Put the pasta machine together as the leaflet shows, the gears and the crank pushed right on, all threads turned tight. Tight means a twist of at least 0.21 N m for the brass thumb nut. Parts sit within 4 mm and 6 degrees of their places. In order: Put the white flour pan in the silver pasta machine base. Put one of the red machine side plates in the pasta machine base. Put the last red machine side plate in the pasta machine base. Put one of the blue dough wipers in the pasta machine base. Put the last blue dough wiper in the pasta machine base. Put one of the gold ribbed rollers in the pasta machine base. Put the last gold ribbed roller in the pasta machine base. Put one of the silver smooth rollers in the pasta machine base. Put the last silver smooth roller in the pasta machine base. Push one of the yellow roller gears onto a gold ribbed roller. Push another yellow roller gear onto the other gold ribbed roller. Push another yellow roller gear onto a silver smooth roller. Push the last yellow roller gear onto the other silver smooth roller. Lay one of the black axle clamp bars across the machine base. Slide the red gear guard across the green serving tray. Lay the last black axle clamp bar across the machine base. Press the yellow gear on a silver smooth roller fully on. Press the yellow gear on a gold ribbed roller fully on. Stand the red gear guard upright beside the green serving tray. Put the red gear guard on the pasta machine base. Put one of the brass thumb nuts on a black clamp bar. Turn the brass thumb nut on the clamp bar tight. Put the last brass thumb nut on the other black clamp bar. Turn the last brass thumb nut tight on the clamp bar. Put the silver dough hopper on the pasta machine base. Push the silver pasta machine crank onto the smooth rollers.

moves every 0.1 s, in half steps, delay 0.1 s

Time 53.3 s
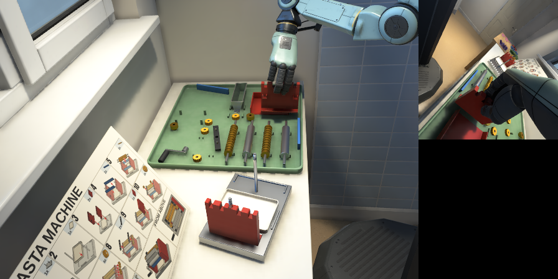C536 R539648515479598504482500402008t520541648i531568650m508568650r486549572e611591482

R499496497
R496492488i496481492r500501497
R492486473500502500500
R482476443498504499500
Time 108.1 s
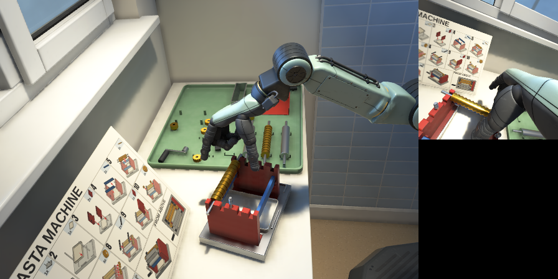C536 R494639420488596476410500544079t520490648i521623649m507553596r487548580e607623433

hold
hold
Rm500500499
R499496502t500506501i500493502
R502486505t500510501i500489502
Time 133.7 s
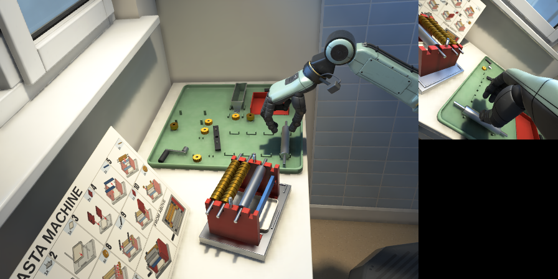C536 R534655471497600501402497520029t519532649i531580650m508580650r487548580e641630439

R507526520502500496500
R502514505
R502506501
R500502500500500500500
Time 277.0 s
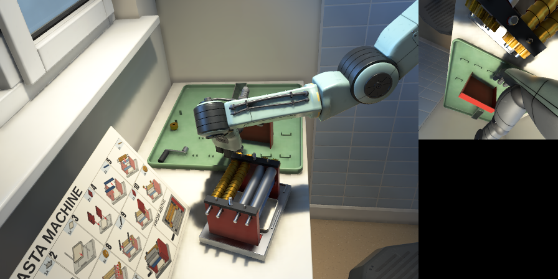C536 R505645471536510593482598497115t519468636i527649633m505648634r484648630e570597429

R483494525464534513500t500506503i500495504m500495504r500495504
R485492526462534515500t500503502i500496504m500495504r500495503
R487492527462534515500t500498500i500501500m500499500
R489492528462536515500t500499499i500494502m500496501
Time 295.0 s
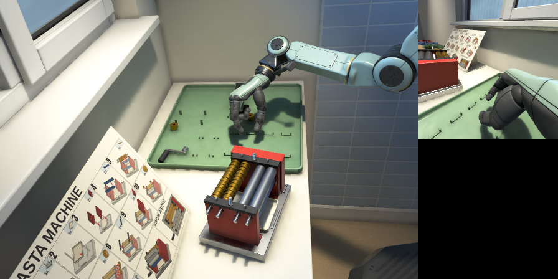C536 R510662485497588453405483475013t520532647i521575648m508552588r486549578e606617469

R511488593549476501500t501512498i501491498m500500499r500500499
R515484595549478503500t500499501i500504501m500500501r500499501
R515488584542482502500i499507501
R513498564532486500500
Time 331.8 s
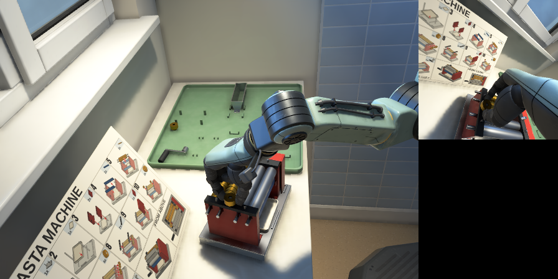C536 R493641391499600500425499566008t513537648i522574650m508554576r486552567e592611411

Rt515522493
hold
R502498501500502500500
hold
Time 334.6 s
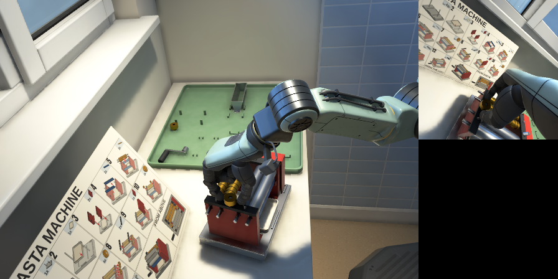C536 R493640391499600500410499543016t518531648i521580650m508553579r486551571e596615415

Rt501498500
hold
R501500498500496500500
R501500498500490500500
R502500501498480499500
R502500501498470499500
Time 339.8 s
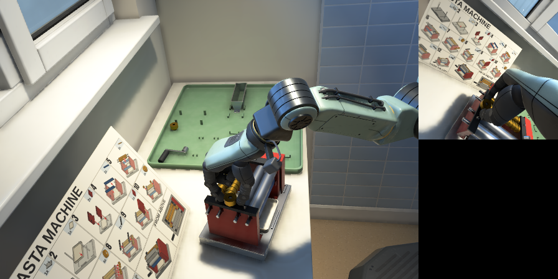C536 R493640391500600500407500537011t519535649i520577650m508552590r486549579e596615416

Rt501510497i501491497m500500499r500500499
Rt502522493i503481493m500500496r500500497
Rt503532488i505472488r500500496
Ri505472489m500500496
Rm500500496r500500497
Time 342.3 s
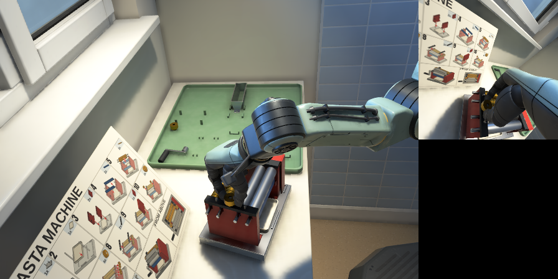C536 R493641390500600500440500580007t510537648i522574650m509554576r486552568e588607407

hold
hold
Rt519531489
hold
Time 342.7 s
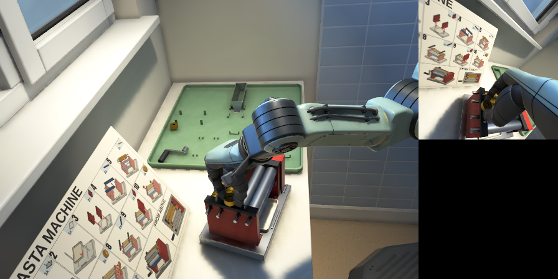C536 R493641390500600500440500580008t511537648i522574650m509554576r486552568e588607407

Rt520531488i503474489
hold
Rt515524493i503480493
Rt504509498i502493498
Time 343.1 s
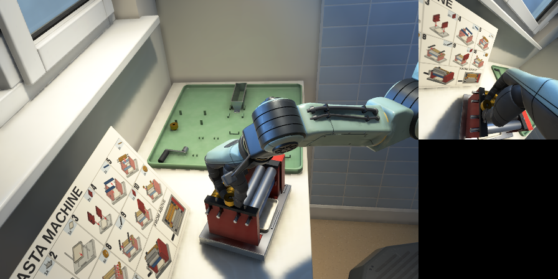C536 R493641391500600500439500580008t514536648i521574650m509554576r486552568e588607407

R502496501500504500500t498500500i501500500
Ri500501500
R502498501t499500500
Rt501500500i500500499
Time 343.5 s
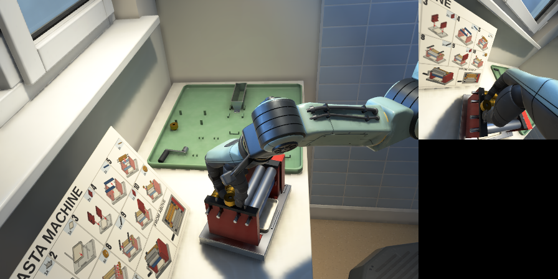C536 R493640391500600500441500580011t512534648i522576650m509554576r486552568e588607407

Rt501498499i500502499
Rt503493500i499506500m500499504r500498503
Rt505494500i498508500m500499508r500497507
Rt505497501i498505501m500498509r500497508
Rt505499500i499501500m499500507r500498508
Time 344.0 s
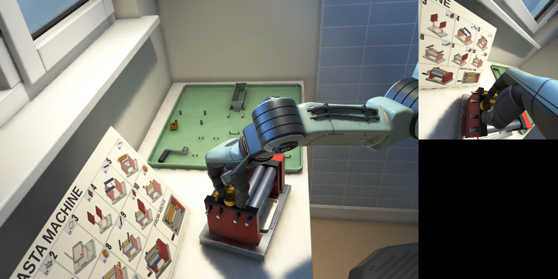C536 R493640391500600500441500581017t514531648i521582650m509553580r486550571e588607407

Rt504500500m499500506
Rt502501500i500498500m500500503r500500503
Rm500500503
Rr500500501
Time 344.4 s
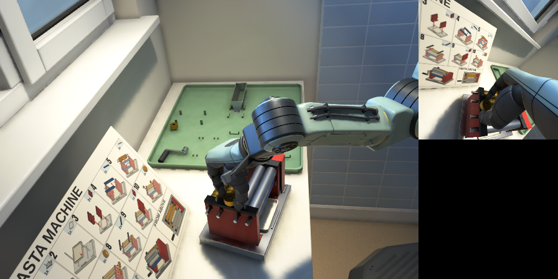C536 R493640391500600500441500581018t520530649i520582650m508552589r486548579e588607407

Rm500501501
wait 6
R502494501
R502484501
R500464500
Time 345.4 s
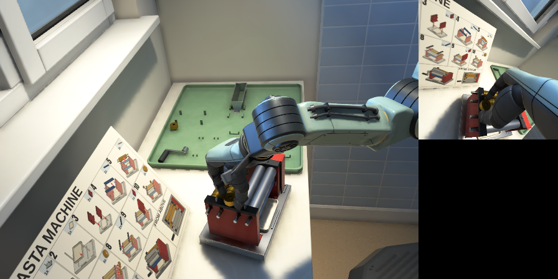C536 R493639391500600500441500581018t520530649i520582650m508552589r486548579e588607407

R500448500
R500452500
R500464500
R500480500
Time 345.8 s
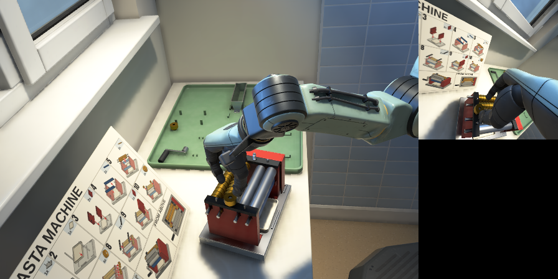C536 R493630391500600500441500581018t520530649i520582650m508552589r486548579e586605406

hold
hold
hold
B507500500
B520500500
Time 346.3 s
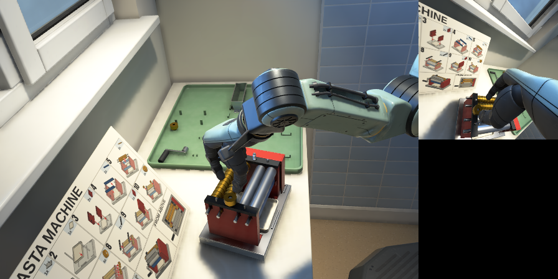C536 R493628391500600500441500581018t520530649i520582650m508552589r486548579e585604406

B533500500
B543500500
B549500500
B550500500
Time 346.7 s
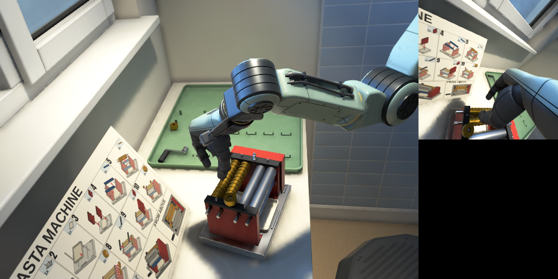C536 R484628404500600500441500581018t520530649i520582650m508552589r486548579e578604416

B547500500
B541500500
B531500500
B518500500
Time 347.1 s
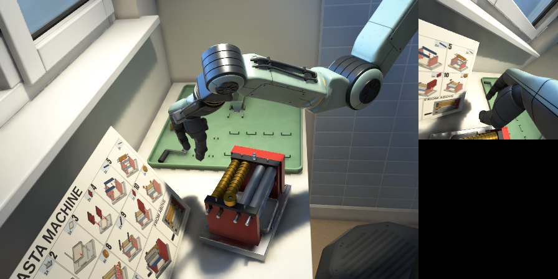C536 R473628421500600500441500581018t520530649i520582650m508552589r486548579e566604434

hold
hold
hold
hold
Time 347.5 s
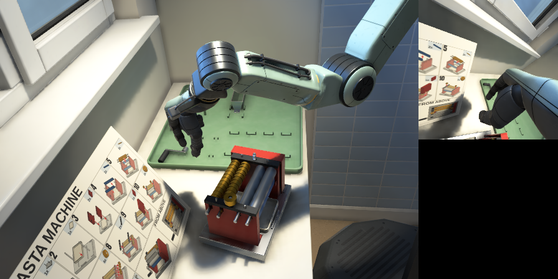C536 R472628422500600500441500581018t520530649i520582650m508552589r486548579e563604437

hold
hold
hold
hold
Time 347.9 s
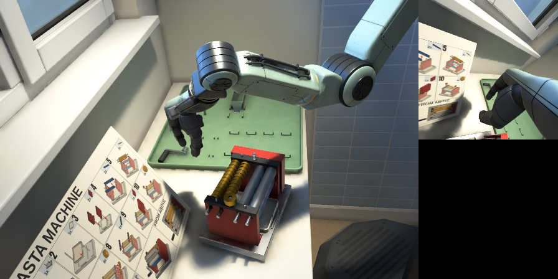C536 R472628423500600500441500581018t520530649i520582650m508552589r486548579e563604437

R497504514
R492510536500502500500
R484520565500504500500
R479530589500506500500
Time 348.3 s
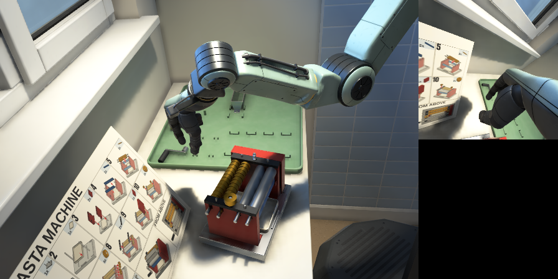C536 R470630428500600500442500581018t520530649i520582650m508552589r486548579e563605439

R475536609500506500500
R473538619500506500500
R471538622499508502500
R472538620501508503500
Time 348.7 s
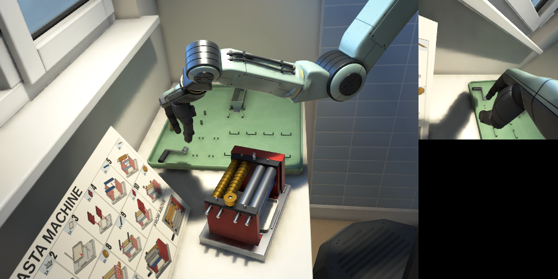C536 R464638452501600500446501584018t520530649i520582650m508552589r486548579e563608450

R472538620502508501500
R471538618502508501500
R470538620501508503500
R471538622501508503500
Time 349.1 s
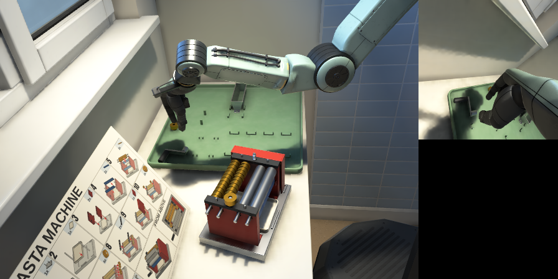C536 R457648482500600500452500587018t520530649i520582650m508552589r486548579e559607464

R472538620502506501500
R473538612502506501500
R478538590501506503500
R483538567501504503500
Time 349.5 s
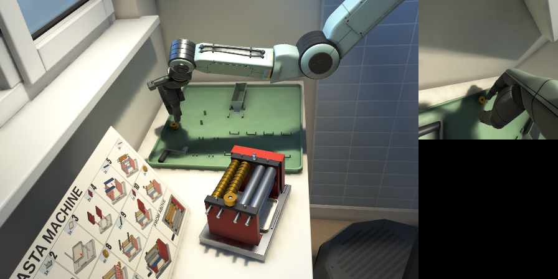C536 R452656505501600500455501590018t520530649i520582650m508552589r486548579e555604472

R489528537
R495518513501502503500
R497508501
hold
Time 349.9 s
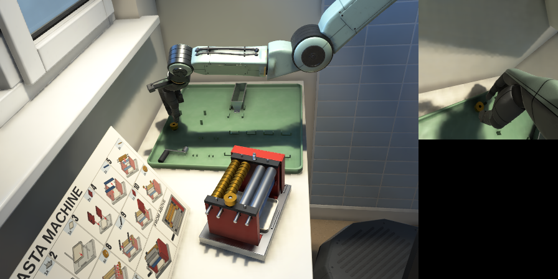C536 R450661512500600500457500590018t520530649i520582650m508552589r486548579e552601477

hold
hold
hold
R504498502498498504500
R507498505494498508500
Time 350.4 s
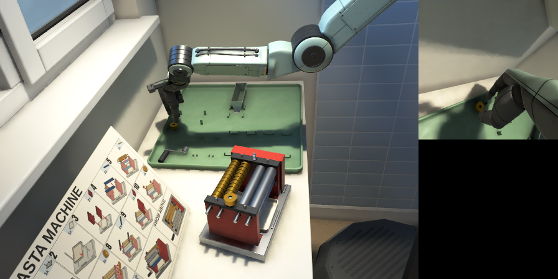C536 R450661512499600500457500590018t520530649i520582650m508552589r486548579e552601477

R513496512491496518500
R518492514487494527500
R520494515483494530500
R517498516483494532500
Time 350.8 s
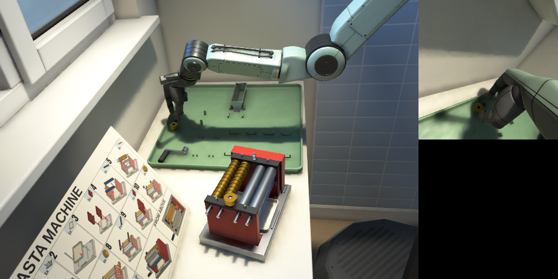C536 R452660514484598492454500589018t520530649i520582650m508552589r486548579e562609479

R513506512487494527500
R507512505491496518500
R500512500496498509500
R498510499498500504500
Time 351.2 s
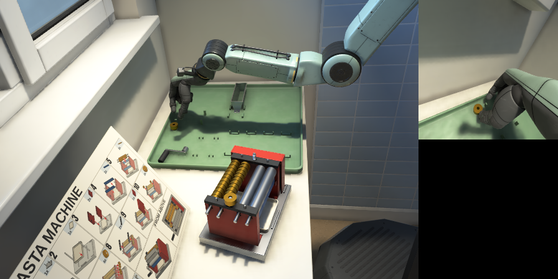C536 R454661515468593482450500587018t520530649i520582650m508552589r486548579e573616481

R498506499
hold
hold
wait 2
R496512498500504500500
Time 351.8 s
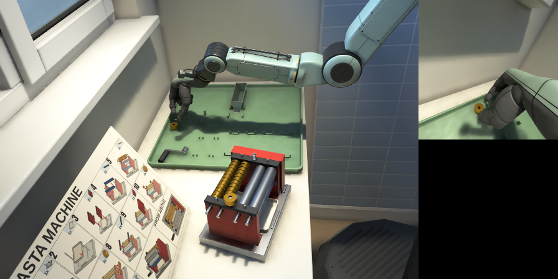C536 R453662515467593482450500587018t520530649i520582650m508552589r486548579e574616481

R492524494500508500500
R489536489500512500500
R487542488500514500500t500501500i500498500
R490534492500510500500t500504500i500495500
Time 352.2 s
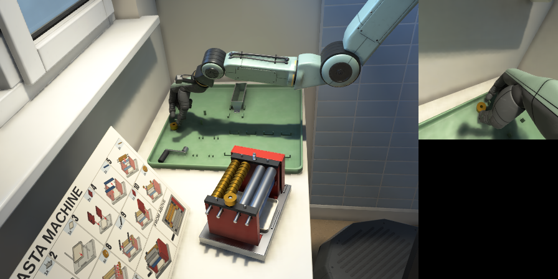C536 R452667514466593483455500590018t520530649i520582650m508552589r486548579e572615480

R493518495i500495500
Rt499504500i500494500
R500502500t500504500i501494500
Rt499500500i500499500
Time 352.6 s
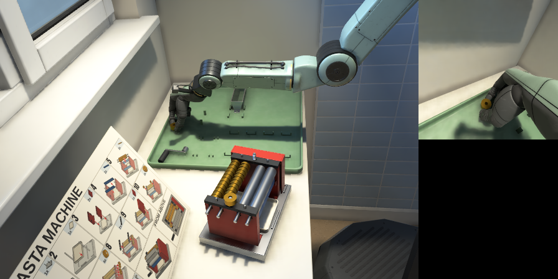C536 R450672513466593485459500591012t520534649i520577650m508552589r486548579e570614479

Rt501505498i501495498m500500499r500500499
Rt501511497i501490496m500500496r500500496
Rt501514496i502486496
R500494500t501513497m500500496r500500496
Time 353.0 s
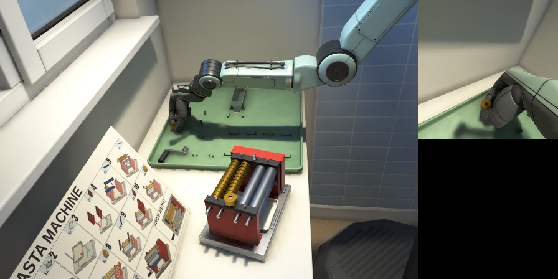C536 R450672513466593485459500591010t520535648i521575650m508553588r486548578e570614479

R501486498i502488497m500500496r500500497
R501470498m500500496r500500497
R500456500m500500496r500501497
R499458502
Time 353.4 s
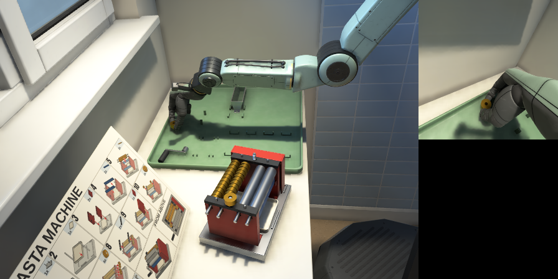C536 R450669513466593485460500591010t520535648i521575650m508553583r486548573e570614479

R500470500m500500496r500501497
R500484500
Rm500500497r500501497
Rm500501498
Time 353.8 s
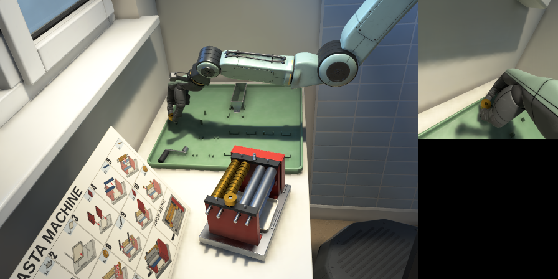C536 R450662513466593485459500591010t520535648i521575650m508553578r486550570e570614479

hold
R503498499m500501499r500502499
R509494489500494500500
R518488473500486500500
R535478447500474500500
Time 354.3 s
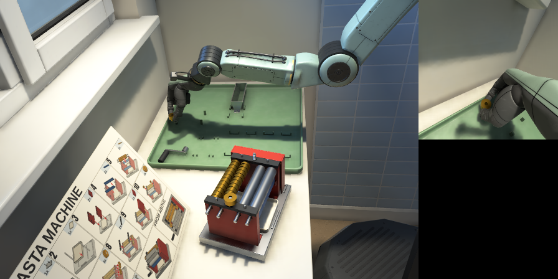C536 R451662512466593484458500591010t520535648i521575650m508554576r486552568e571615479

R553468424500462500500
R562460411500454500500
R565456404498448499500
R566456397498446499500t502513496
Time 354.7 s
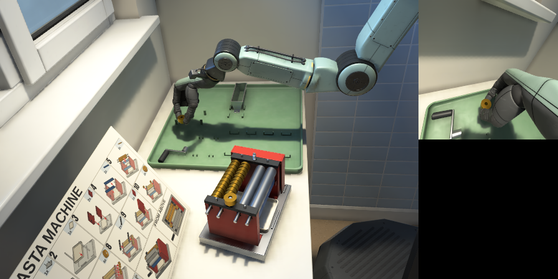C536 R461655496471593477436499577010t520535648i521575650m508554576r486552567e584622475

R566456397499446497500
R566456397499446497500
R567456395496446498500
R567456395496446498500
